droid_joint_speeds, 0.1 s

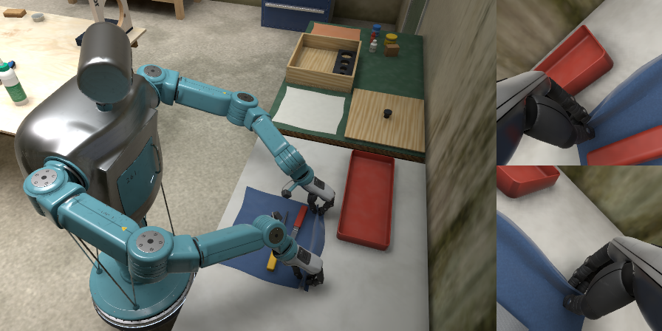R joints 99 17 -100 63 -120 54 -122, 712 -112 15, 2 1 -100, 100 1 2, 11, tips 15 33 124, 21 58 126, 4 60 125. L joints 86 17 -75 67 39 -72 62, 701 123 15, 1 0 -100, -98 -18 -1, 0, tips 16 -37 125, 21 -52 126, 4 -53 125. Torso joints 209. Base. Camera 723 -630 962, -23 66 -72, 95 32 0

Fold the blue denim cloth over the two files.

[0.00, 0.02, 0.00, 0.03, -0.01, 0.00, 0.01, 0.97, -0.001, 0.017, -0.001, 0.000, -0.019, 0.001, 0.000, -0.017, -0.001, -0.01, 0.01, 0.00, 0.03, 0.00, -0.01, 0.01, 1.00, 0.000, -0.015, 0.001, 0.000, 0.000, 0.000, -0.001, 0.015, 0.000, 0.000, 0.000, 0.000, 0.00]
